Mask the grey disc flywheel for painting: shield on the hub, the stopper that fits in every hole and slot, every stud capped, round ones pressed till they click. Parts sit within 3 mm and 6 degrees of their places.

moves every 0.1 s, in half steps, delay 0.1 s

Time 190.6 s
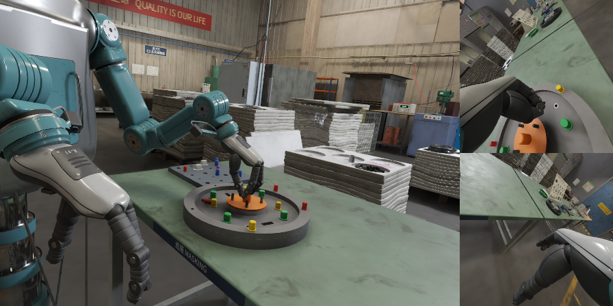C512 R468551321500600500594500467096t515488623i521606624m504606625e385543328 L515560415500600501404500528000t515454622i523447625m506447624e441540466

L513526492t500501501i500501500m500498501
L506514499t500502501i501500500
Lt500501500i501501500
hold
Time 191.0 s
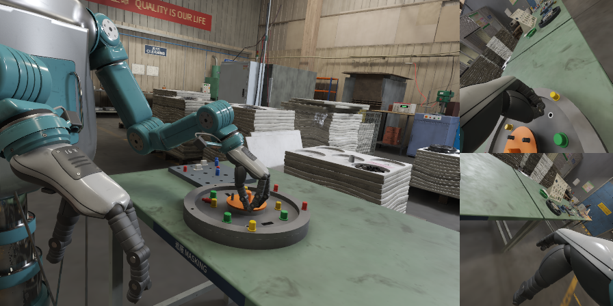C512 R468551322500600500594500467096t515488623i521606624m504606625e385543328 L517565410500600500404500529000t515456623i524446625m506446624e443539464

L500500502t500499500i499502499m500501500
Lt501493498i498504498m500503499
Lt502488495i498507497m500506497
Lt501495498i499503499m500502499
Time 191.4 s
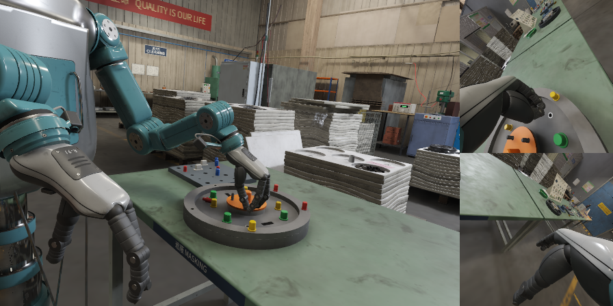C512 R468551321500600500594500467096t515488623i521606624m504606625e385543328 L517565411500600500404500529000t515455623i523447625m506446624e443539464

Lt501500500i500501500m500499500
hold
hold
Lt500499500
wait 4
Lt501500500i500499500m500501500
Lt500511503i502488503m499506494
Lt499530504i499474504m499513479
Lt499540502i494458500m499513461
Lt501543498i491461496m501506461
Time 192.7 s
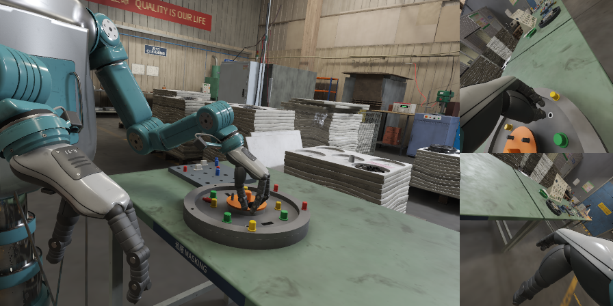C512 R468551321500600500594500467096t515488623i521606624m504606625e385543328 L517565411500600500404500529008t515466626i525435628m505452617e443539464

Lt501531496m501498472
Lt501519496i496487496
hold
Li499498499
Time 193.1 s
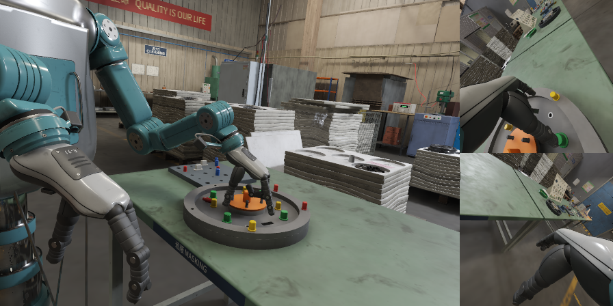C512 R468551321500600500594500467096t515488623i521606624m504606625e385543328 L517565411500600500404500529067t516509624i516396625m506457576e443539464

hold
hold
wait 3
L490500512500510500500t500498501i500508502
L481498523500520500500t500493501i500514502
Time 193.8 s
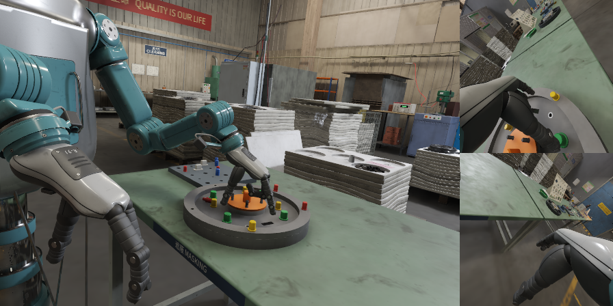C512 R468551321500600500594500467096t515488623i521606624m504606625e385543328 L517565411500600500404500529072t516512623i515395624m506457575e443539464

L476498530500530500500t500489501i500517501
L474500530500536502500t500487501i500513500
L474502530500540502500t500489501i500511500
L476500530498540500500i500513500
